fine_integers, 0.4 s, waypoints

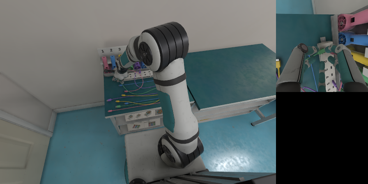R 633 215 75, 41 17 -90, 50 -86 7, 38, tips 0 -28 146, 26 -9 146, 16 21 146, -16 22 146, -26 -9 146. Base. Head -10 56. Camera 12 175 756, 55 -10 -83, -17 -99 0
63280,21455,7451,-28995,-8036,-7005,3843,0,-2787,14620,2623,-864,14610,1577,2132,14610,-1592,2213,14618,-2642,-865,14608,0,0,0,-1719,9731

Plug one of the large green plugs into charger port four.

63123,21413,6482,-27737,-11895,-9890,2990,0,-2319,14470,1928,-606,14422,1177,1600,14404,-1151,1619,14434,-1945,-607,14420,0,17,0,-1724,9730
